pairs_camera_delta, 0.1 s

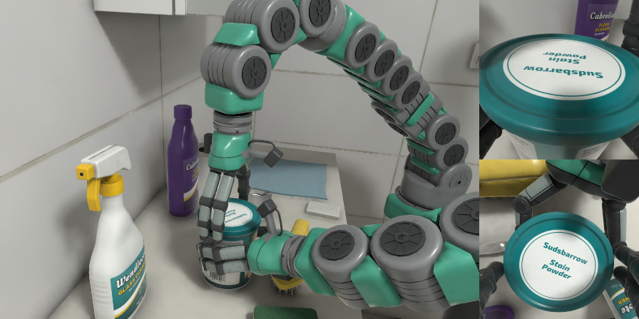R -18 89 596, -5 92 38, -39 33 -86, 114, tips 0 -66 147, 12 65 147, -12 65 147. L -20 146 618, -67 5 74, 72 -24 66, 87, tips 0 53 146, 12 -51 147, -12 -51 147. Camera 442, 5 -92 -38

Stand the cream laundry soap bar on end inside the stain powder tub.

R: position x=+1 y=+0 z=+0 rotation rx=+0.0 ry=-0.1 rz=+0.1 grip=+6 thumb thumb_x=+0 thumb_y=-3 thumb_z=-1 index index_x=+0 index_y=+3 index_z=-1 middle middle_x=+0 middle_y=+3 middle_z=-1 | L: position x=+0 y=+0 z=+0 grip=-15 thumb thumb_x=+0 thumb_y=-22 thumb_z=-1 index index_x=+0 index_y=+18 index_z=-1 middle middle_x=+0 middle_y=+19 middle_z=-1
